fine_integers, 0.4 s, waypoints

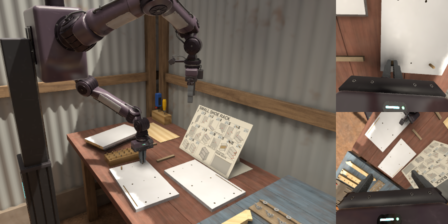R 484 -340 446, 0 0 -100, 70 71 0, 110. L 393 -57 38, 0 0 -100, -100 9 0, 6. Base. Camera -189 -1127 711, 55 78 -31, 82 -57 1
48355,-33974,44637,11953,29037,7,11000,39334,-5731,3787,-21198,23175,72,613,0,0,0

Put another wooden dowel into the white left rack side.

48362,-34015,43939,11957,29045,11,11000,39283,-5730,2815,-21202,23168,57,14,5,1,0
